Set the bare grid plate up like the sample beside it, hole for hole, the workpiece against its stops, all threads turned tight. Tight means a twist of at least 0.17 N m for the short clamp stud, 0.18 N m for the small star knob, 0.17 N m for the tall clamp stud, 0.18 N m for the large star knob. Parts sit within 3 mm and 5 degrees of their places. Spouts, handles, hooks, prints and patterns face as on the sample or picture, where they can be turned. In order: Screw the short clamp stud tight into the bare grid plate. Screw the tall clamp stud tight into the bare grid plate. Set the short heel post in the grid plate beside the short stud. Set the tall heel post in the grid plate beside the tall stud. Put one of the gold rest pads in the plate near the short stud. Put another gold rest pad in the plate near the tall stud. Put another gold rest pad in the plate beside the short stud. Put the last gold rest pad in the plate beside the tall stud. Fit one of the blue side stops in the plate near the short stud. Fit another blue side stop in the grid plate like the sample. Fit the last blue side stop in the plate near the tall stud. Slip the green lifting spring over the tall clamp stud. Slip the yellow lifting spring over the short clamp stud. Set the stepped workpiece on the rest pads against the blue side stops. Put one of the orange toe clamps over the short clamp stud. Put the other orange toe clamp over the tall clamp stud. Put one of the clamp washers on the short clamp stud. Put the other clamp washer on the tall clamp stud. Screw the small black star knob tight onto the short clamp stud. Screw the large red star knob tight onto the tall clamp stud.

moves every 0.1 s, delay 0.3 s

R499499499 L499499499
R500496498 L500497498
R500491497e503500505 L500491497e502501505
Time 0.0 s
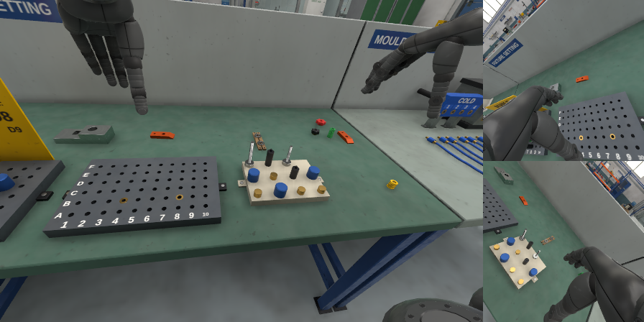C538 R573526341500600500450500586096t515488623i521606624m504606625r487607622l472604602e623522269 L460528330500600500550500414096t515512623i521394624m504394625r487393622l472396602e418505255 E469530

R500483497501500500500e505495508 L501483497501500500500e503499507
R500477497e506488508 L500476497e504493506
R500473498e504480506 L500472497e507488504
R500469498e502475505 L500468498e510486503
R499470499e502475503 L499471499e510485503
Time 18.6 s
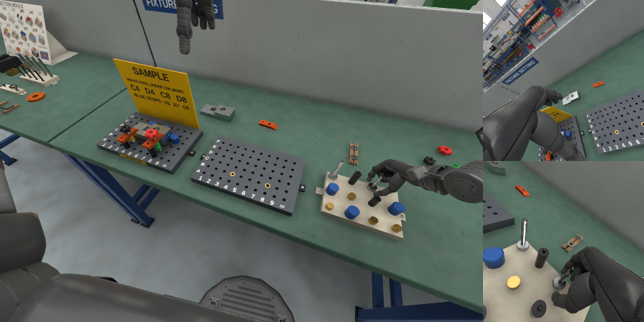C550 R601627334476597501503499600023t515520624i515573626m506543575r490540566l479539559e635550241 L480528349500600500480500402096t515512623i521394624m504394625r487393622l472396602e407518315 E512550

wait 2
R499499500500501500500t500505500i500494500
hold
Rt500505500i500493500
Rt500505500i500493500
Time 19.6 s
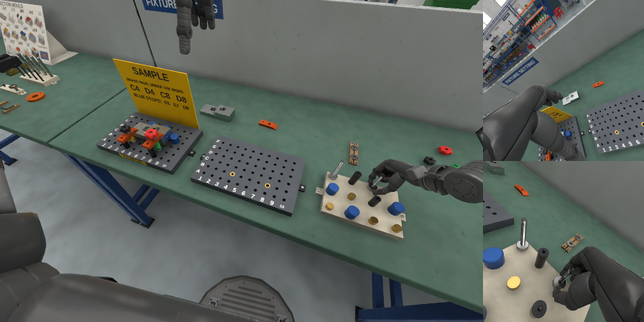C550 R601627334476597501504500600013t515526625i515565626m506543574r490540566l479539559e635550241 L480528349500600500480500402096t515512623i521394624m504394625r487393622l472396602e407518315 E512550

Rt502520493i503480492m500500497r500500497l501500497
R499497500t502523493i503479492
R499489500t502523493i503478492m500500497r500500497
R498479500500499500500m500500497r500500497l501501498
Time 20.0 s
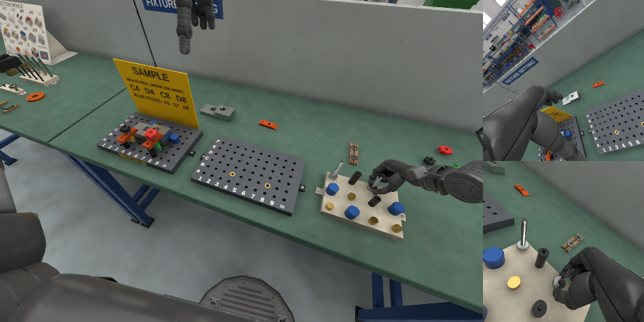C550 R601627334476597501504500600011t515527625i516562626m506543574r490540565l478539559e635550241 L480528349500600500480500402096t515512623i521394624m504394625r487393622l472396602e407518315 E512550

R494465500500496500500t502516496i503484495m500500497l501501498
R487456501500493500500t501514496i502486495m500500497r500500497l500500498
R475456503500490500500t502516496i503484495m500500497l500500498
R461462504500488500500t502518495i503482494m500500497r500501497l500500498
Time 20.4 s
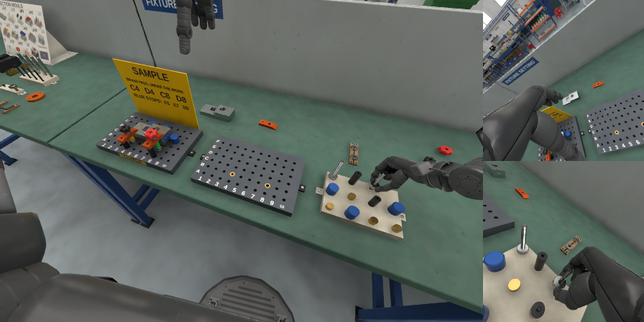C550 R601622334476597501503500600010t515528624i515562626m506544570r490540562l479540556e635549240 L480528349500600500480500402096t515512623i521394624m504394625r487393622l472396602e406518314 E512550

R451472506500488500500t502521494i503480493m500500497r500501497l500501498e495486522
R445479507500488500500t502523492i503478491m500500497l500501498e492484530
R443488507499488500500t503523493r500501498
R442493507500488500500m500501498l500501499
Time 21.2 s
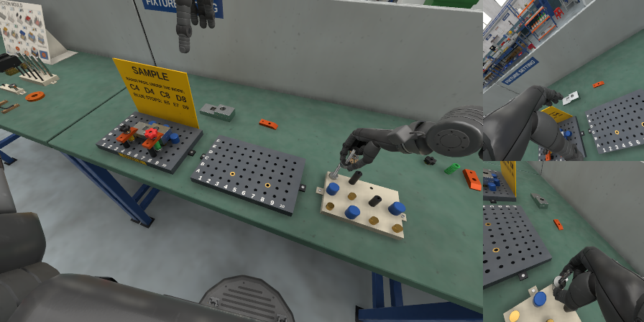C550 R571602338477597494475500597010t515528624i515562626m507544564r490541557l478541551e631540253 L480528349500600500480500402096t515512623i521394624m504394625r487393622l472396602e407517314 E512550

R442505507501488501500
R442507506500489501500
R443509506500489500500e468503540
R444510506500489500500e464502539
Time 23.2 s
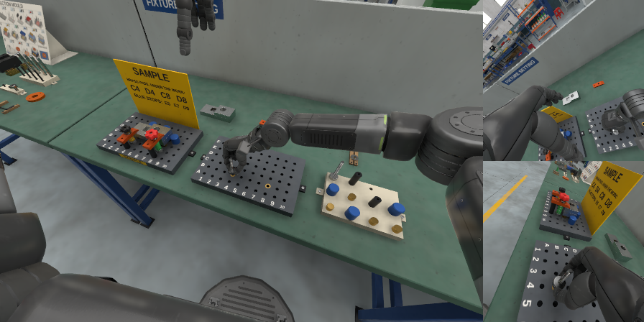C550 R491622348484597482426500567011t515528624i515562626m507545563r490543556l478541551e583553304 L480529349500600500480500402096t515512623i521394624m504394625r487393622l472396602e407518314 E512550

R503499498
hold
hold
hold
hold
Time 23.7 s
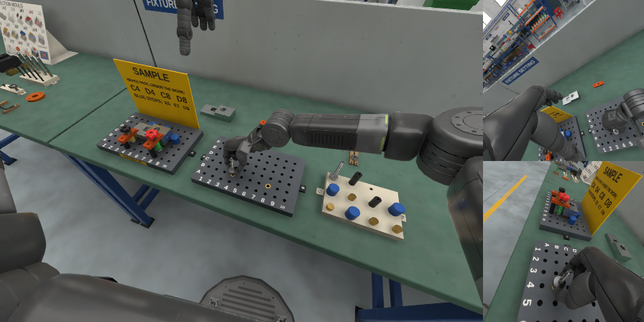C550 R492622347484597482426500567011t515528624i515562626m507545563r490543556l478541551e584553304 L480529349500600500480500402096t515512623i521394624m504394625r487393622l472396602e407518314 E512550

R500500499
R500501498
R500503498
R501503498
R501503499
R501503499
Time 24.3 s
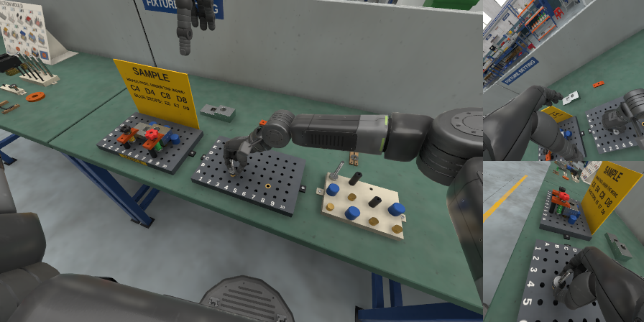C550 R492622347484597482426500567011t515528624i515562626m507545563r490543556l478541551e584553304 L480529349500600500480500402096t515512623i521394624m504394625r487393622l472396602e407518314 E512550

R501503499
R501502499
hold
hold
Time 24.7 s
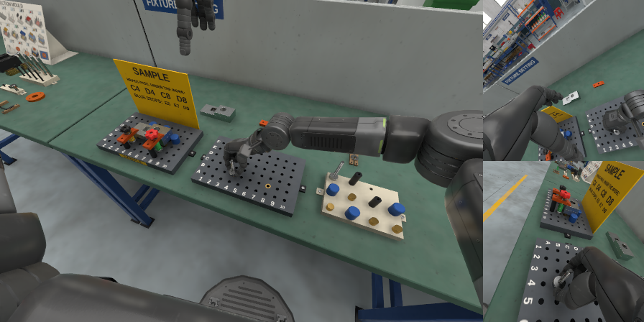C550 R492624347484597482426500567011t515528624i515562626m507545563r490543556l478541551e584554304 L480529349500600500480500402096t515512623i521394624m504394625r487393622l472396602e407518314 E512550

Rt501515496i502486496
Rt500503499i500497499
Rt500499500i500501500
R501499499499499501500t500498500i500501500
R502500500495499505500t500498500i500501500
R503501502490500509500t500498500i500502500
R505502503487501512500t500494500i500508500m500500502r500499502l500499502
R505502503486500513500t500496500i500508499m500499505r501496503l501497503
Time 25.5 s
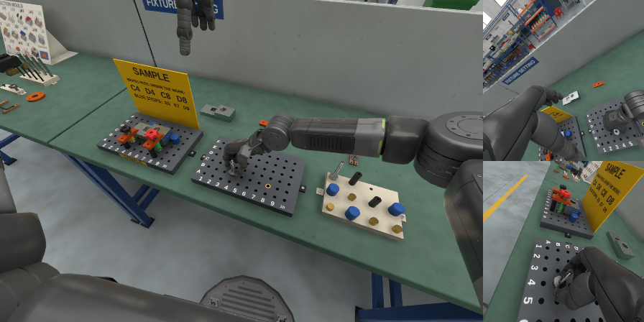C550 R492625347484597482425500567014t515526624i515564626m507545563r490543556l478541551e584555304 L480529349500600500480500402096t515512623i521394624m504394625r487393622l472396602e407518314 E512550

R506502502486500513500t500499500i500505500m500499504r500499505l501498505
R504501503487500512500i500501500m500499507r500499503
R502500512492500508500m500500506r500501505
R496499517m500500506r500499505l500500502
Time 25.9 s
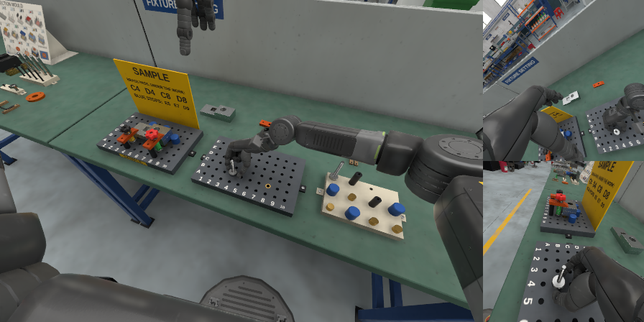C550 R493625348471590467426500567021t515521624i515570626m507544565r490542557l478540553e586566301 L480529349500600500480500402096t515512623i521394624m504394625r487393622l472396602e407518314 E512550

R484499505m500500502r500499505e483499507
R475499485m500500502r500500502l500500502e492495505
R491499469500500500500r500500501e515494497
R512502462t509507501l501500502e533497488
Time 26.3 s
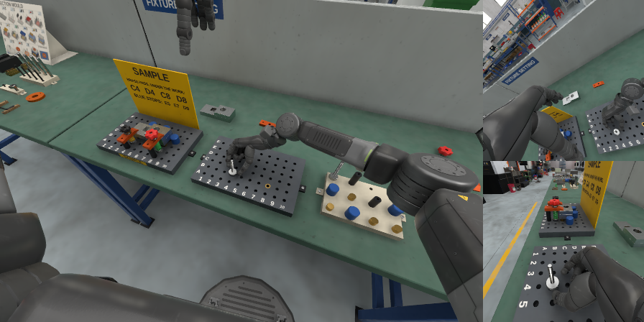C550 R493626351461581456425500566020t515522624i515571626m507543572r490541562l479539556e582574301 L480528348500600500480500402096t515512623i521394624m504394625r487393622l472396602e407518314 E512550

R531502481t510510500
R536499507
R513499528t500500499
R488500534t498498500i499486498
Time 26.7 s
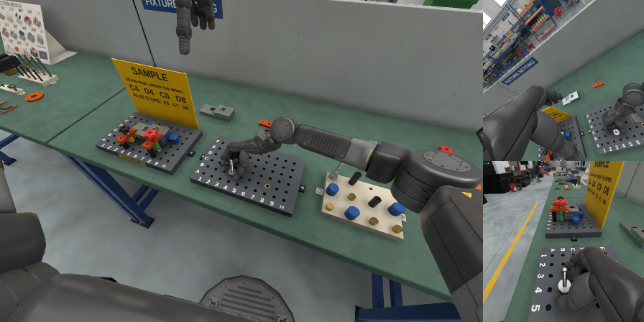C550 R490625344461581456425500566022t514521625i515571626m507543574r490540566l479539558e585572300 L480528348500600500480500402096t515512623i521394624m504394625r487393622l472396602e407518314 E512550

R466499513t498498500
R465499489i500498499e483496507
R489498469i500501500e514492497
R512501462t508506501e533495488
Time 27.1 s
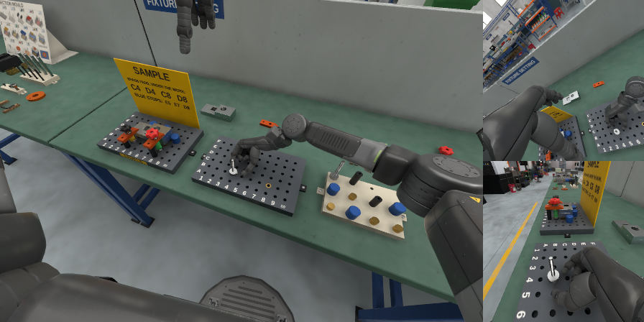C550 R495625351461581456425500566019t516524624i515572626m507543574r490540566l479539559e584574300 L481528349500600500480500402096t515512623i521394624m504394625r487393622l472396602e407518314 E512550

R532501482t509510500e535499485
R536499509t502503500
R513500529
R489501534t499499500i500486499
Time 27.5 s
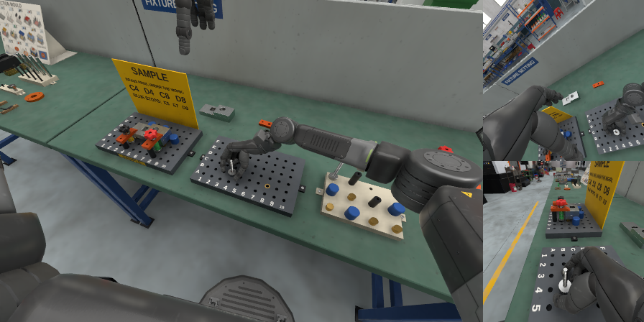C550 R490625344461581456425500566022t514520624i515570625m507543574r490540566l479539559e585572300 L480528348500600500480500402096t515512623i521394624m504394625r487393622l472396602e407518314 E512550

R466499513
R466498488t499499500i500499500
R490498469
R512502462t508506500e533495488
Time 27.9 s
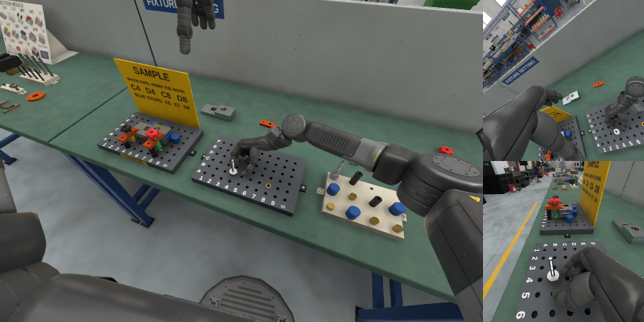C550 R495625351461581456425500566019t516524624i515572625m507543574r490540566l479539559e584573300 L481528349500600500480500402096t515512623i521394624m504394625r487393622l472396602e407518314 E512550

R531502481t510509500
R536499508t503503500
R513500529t500501500
R489500534t498499500i499486499
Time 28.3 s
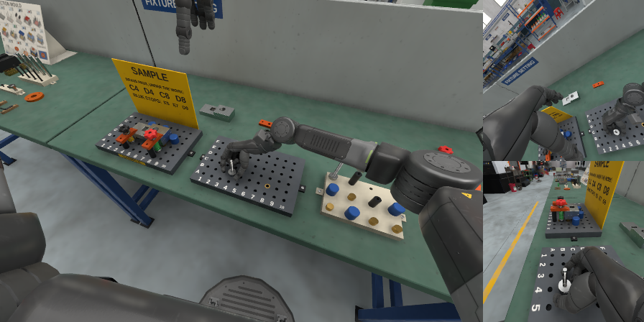C550 R490625344461581456425500566021t513521624i515571625m507543574r490540566l479539559e585572300 L480528348500600500480500402096t515512623i521394624m504394625r487393622l472396602e407518314 E512550

R466498513
R465498489i500498500e483495508
R490498469i500501500
R513502461t509506501
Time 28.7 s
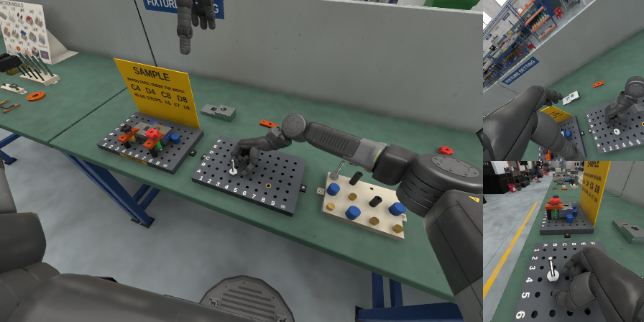C550 R495625351461581456425500566019t516524624i515572625m507543574r490540566l479539559e584573300 L481528349500600500480500402096t515512623i521394624m504394625r487393622l472396602e407518314 E512550

R531502480t512509501
R535499508t503503500
R513500529t499500500
R489500534t498499500i500486499e466501514
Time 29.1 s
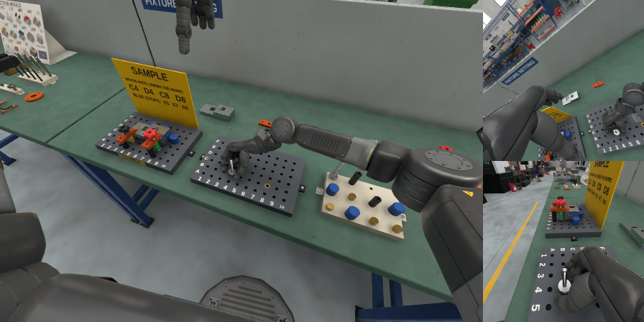C550 R490625344462581456425500566021t513521624i515570625m507543574r490540566l479539559e585571300 L480528348500600500480500402096t515512623i521394624m504394625r487393622l472396602e407517314 E512550

R467499513
R466498489i500498500
R490498469i500501500
R510502460t509506500
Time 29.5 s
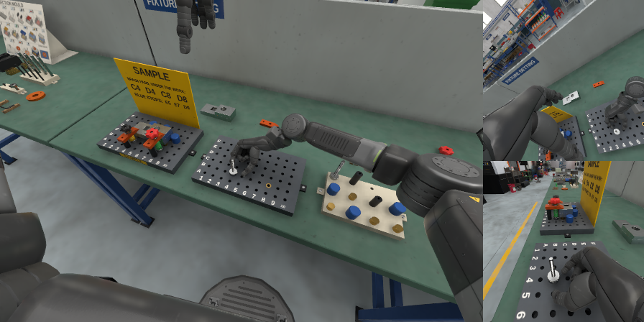C550 R495625351461581456425500566019t515523624i515572625m507543574r490540566l479539559e584573300 L481528349500600500480500402096t515512623i521394624m504394625r487393622l472396602e407517314 E512550

R515502471t511509500
R511499488t503503500
Rt499500500
Rt498499500
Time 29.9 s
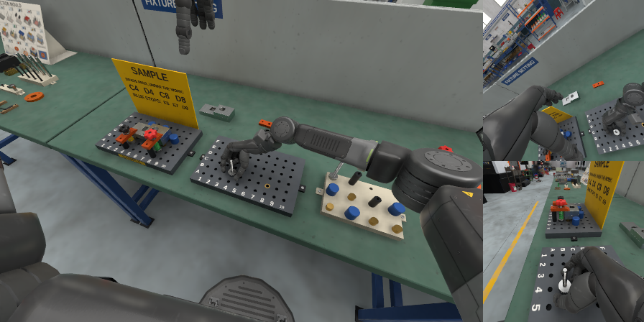C550 R490625344462581456425500566021t513521625i515570625m507543574r490540566l479539559e585571300 L480528348500600500480500402096t515512623i521394624m504394625r487393622l472396602e407517314 E512550

Rm499500500
hold
R504499501i500498500
R517499509e504499498
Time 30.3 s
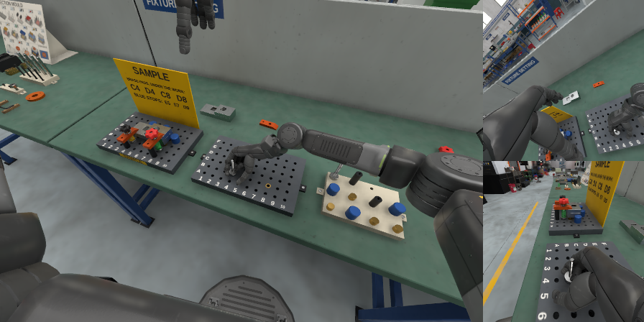C550 R493625341461581456425500567020t515523624i515572626m507543575r490540566l479539559e589571298 L480528349500600500480500402096t515512623i521394624m504394625r487393622l472396602e407518314 E512550

R527499520i499497499
R514499532
R490499534i499486498
R465498512i500494499
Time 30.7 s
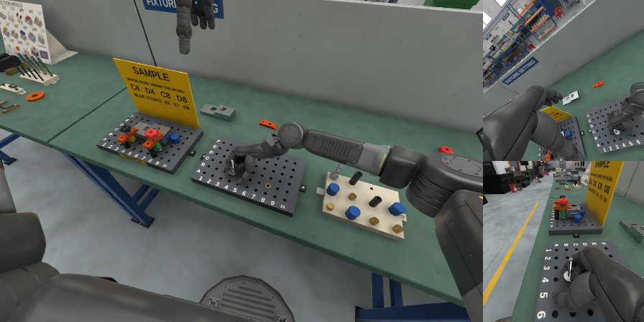C550 R494625342461581456425500566021t515523624i516575626m506543575r490540566l479539559e590572298 L480528348500600500480500402096t515512623i521394624m504394625r487393622l472396602e407518314 E512550

R464498489i500499500
R489498470e514492497
R513501463t507505501i500501501
R532501482t508509500
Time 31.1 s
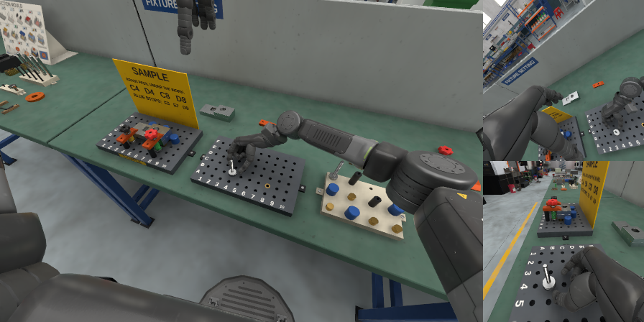C550 R492625352461581456425500566019t515523624i515569625m506543574r490540566l479539559e580573301 L481528349500600500480500402096t515512623i521394624m504394625r487393622l472396602e407518314 E512550

R536499508t502503500
R514500529t500501500
R489500534t499499500i499486498
R466499512e465499515
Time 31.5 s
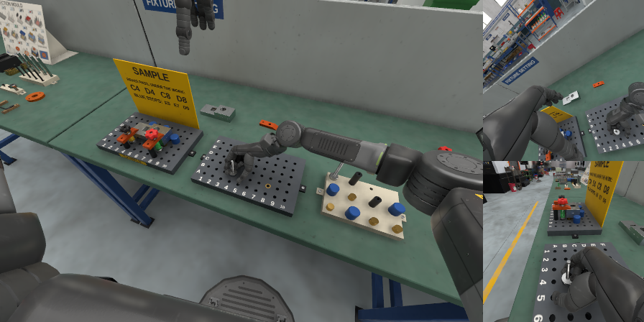C550 R494625343461581456425500566022t515522625i515576626m506543574r490540566l479539559e589571299 L480528348500600500480500402096t515512623i521394624m504394625r487393622l472396602e407518314 E512550

R466498488i500499500
R490498469
R513501462t508505500
R532501482t509509500
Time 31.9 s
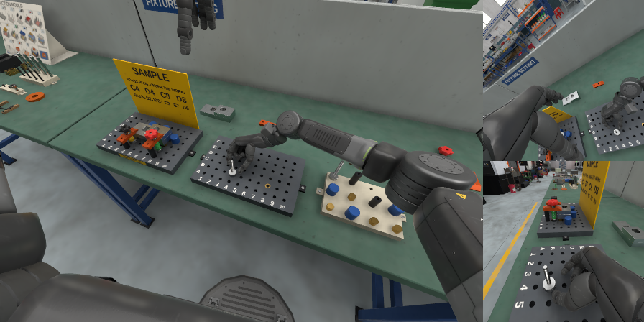C550 R492625352461581456425500566019t515522624i515570625m506543574r490540566l479539559e580573301 L480529349500600500480499402096t515512623i521394624m504394625r487393622l472396602e407518314 E512550

R536499509t502503500
R514500529t500501500e488502505
R489500534t499499500i499485498
R467498513t499499500
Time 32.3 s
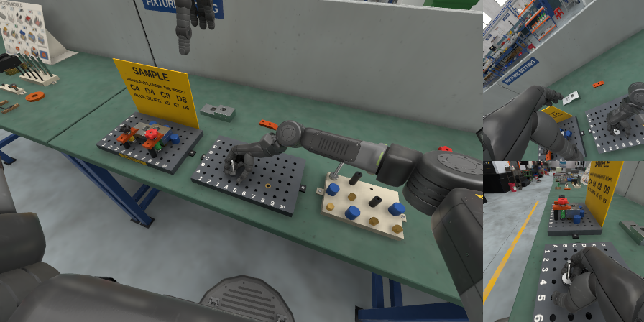C550 R494625343461581456425500566022t515522624i516576626m506543574r490540566l479539559e589571299 L480528348500600500480500402096t515512623i521394624m504394625r487393622l472396602e407518314 E512550

R465498489i500498499
R490498470i500501500
R513501462t507506500e533495488
R533501482t508510500
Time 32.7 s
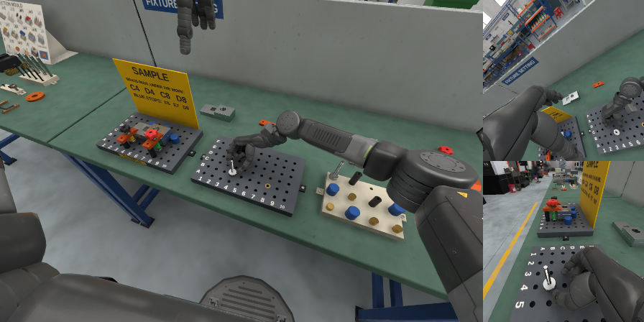C550 R492625352461581456425500566019t515522624i515570625m506543574r490540566l479539559e580572301 L480528349500600500480499402096t515512623i521394624m504394625r487393622l472396602e407518314 E512550

R536499509t502503500
R514500529
R489500534t499499500i499486499
R466499513
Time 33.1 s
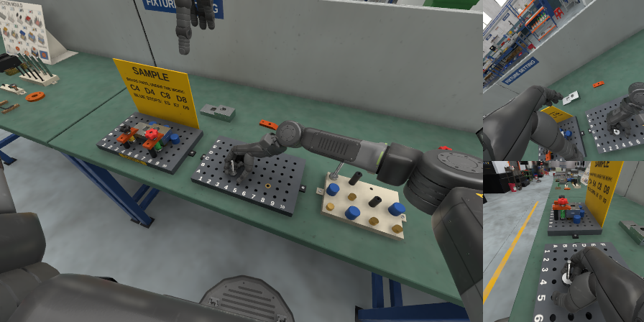C550 R494625343461581456425500566022t515523624i516576626m506543574r490540566l479539559e589571299 L480528348500600500480500402096t515512623i521394624m504394625r487393622l472396602e407518314 E512550

R466498489i500498500e483495508
R490498469
R513501462
R532501482t509509500
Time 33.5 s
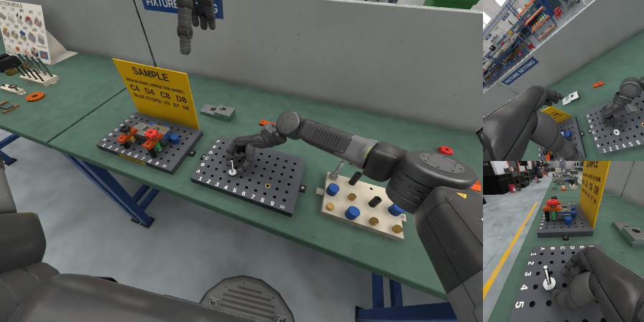C550 R492625352461581456425500566019t515523624i515571625m506543574r490540566l479539559e580573301 L480528349500600500480499402096t515512623i521394624m504394625r487393622l472396602e407518314 E512550

R536499509t502503500
R514500529t500501500
R490500535t499499500i499486498e466501514
R467498513t499499500
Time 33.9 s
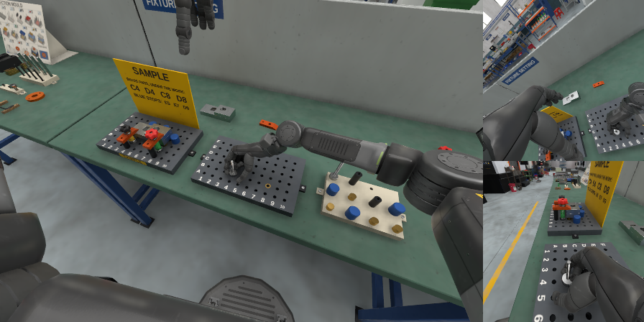C550 R494625343461581456425500566022t515522624i516575626m506543574r490540566l479539559e589571299 L480528348500600500480500402096t515512623i521394624m504394625r487393622l472396602e407518314 E512550

R466498489i499499500
R490499469
R513501462t508505501
R532501482t508509500
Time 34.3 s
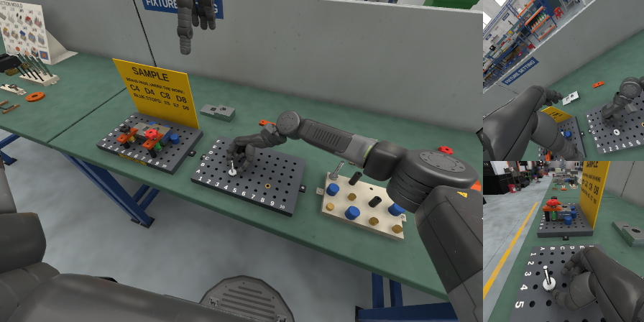C550 R492625352461581456425500566019t515523624i515570625m506543574r490540566l479539559e580572301 L480528349500600500480499402096t515512623i521394624m504394625r487393622l472396602e407518314 E512550

R536499509t502503500i500499500e518502491
R514500529t499500500e488502505
R489500534i500485499e466501514
R466498513t499499500
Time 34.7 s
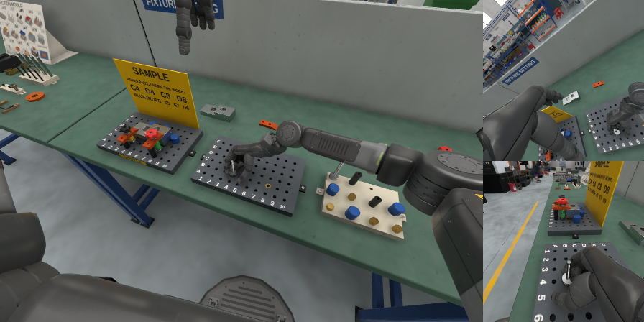C550 R494625343461581456425500566022t516522625i515576626m506543574r490540566l479539559e589571299 L480528348500600500480500402096t515512623i521394624m504394625r487393622l472396602e407518314 E512550

R466498489i500498500
R490498470i500501500
R511501461t508506500
R517501472t509509500
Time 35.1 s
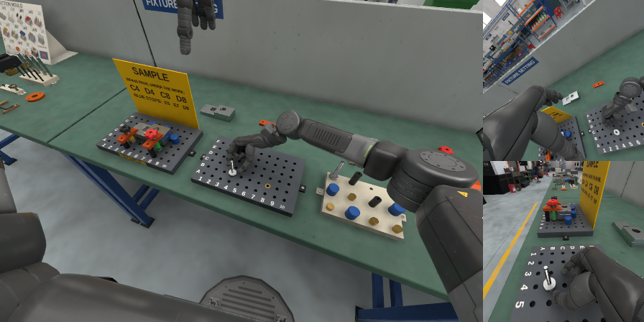C550 R492625352461581456425500566019t514522625i515570626m506543574r490540566l479539559e580572301 L480528349500600500480500402096t515512623i521394624m504394625r487393622l472396602e407518314 E512550

Rt502503500
R503499498
Rt499499500m501500500
Rt499499500
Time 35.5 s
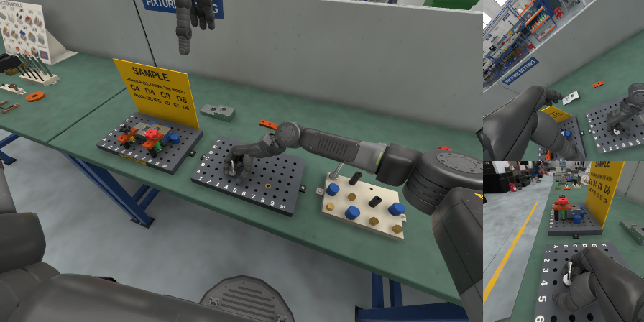C550 R493625342461581457425500567020t515523624i515571626m506543574r490540566l479539559e589571299 L480528348500600500480500402096t515512623i521394624m504394625r487393622l472396602e407518314 E512550

R510499504
R525500514e506500497
R522500526i499498499
R502500537i498490498
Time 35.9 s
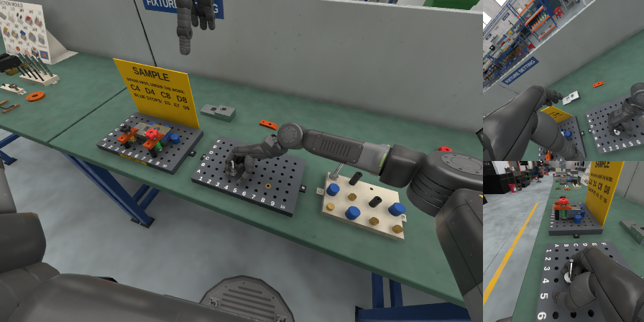C550 R493625341461581456425500566020t516523624i516572626m506544575r490540566l479539559e589571298 L480528349500600500480500402096t515512623i521394624m504394625r487393622l472396602e407518314 E512550

R475499523i499486498
R462499500i500497500
R475499478i500501501
R502499463e526493492
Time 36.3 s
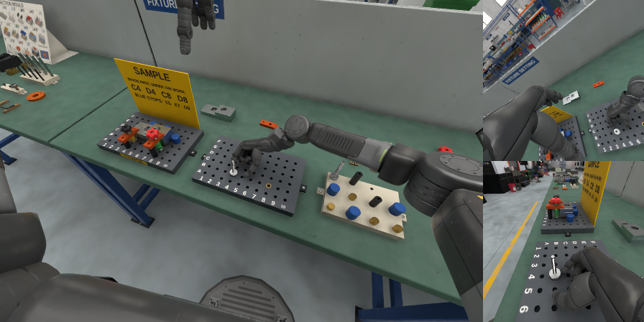C550 R498625350461581456425500566020t515523624i515572625m507544575r490540566l479539559e587572300 L481528349500600500480500402096t515512623i521394624m504394625r487393622l472396602e407518315 E512550

R523502469t509507500e535496487
R538499496
R525499520
R502500535t500500501i500489498
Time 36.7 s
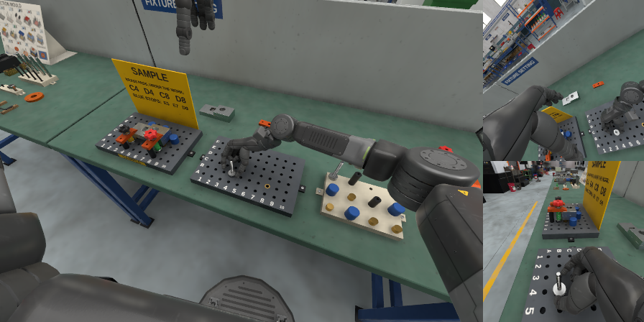C550 R489625345462581456425500566023t512519624i515571626m507543575r490540566l479539559e583571301 L480528348500600500480500402096t515512623i521394624m504394625r487393622l472396602e407518314 E512550

R476499524t499500500i500486498
R462498500i500497499
R476498477i500501500e499492503
R502499463
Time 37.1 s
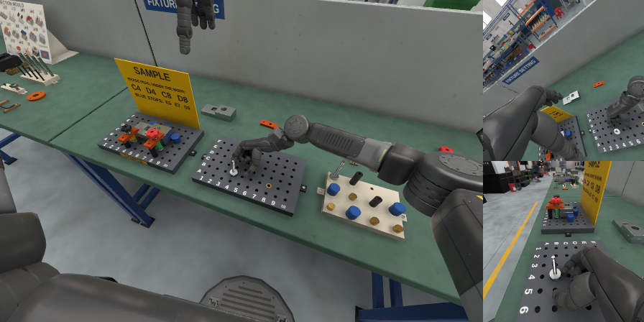C550 R498625350461581456425500566020t516523624i515573626m507543575r490540566l479539559e587572300 L481528349500600500480500402096t515512623i521394624m504394625r487393622l472396602e407518315 E512550

R523502468t512506501
R536501494t509504501
R526499519t502501500
R502500536t499499500i499490499
